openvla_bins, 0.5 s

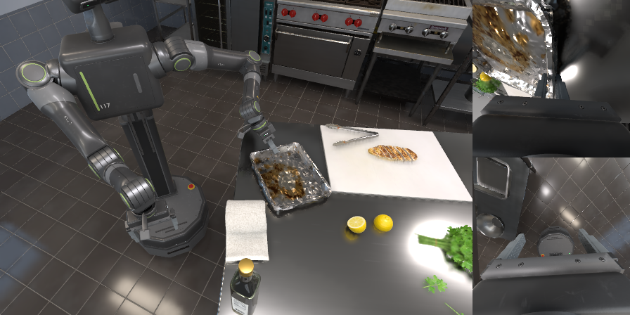R -250 231 830, 1 68 73, -94 26 -23, 110. L 163 -34 1131, 53 74 42, -17 -39 90, 15. Camera 834, -1 -68 -73

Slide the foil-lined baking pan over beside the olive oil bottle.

128 128 128 128 128 128 255 173 151 106 129 171 172 27
